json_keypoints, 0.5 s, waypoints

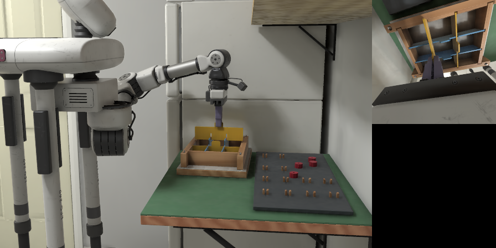R 551 264 1019, 0 0 -100, -5 -100 0, 2. Base. Camera 654 -1289 1303, -14 97 -18, 99 14 -1
{"arm": {"points": [550.8, 264.0, 1138.9, 551.1, 275.1, 1018.9, 550.0, 252.7, 1018.9]}, "base": [0.0, 0.0, 0.000]}

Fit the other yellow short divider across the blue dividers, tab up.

{"arm": {"points": [550.8, 264.0, 1126.9, 551.1, 274.1, 1006.9, 550.1, 253.7, 1006.9]}, "base": [0.0, 0.2, 0.000]}
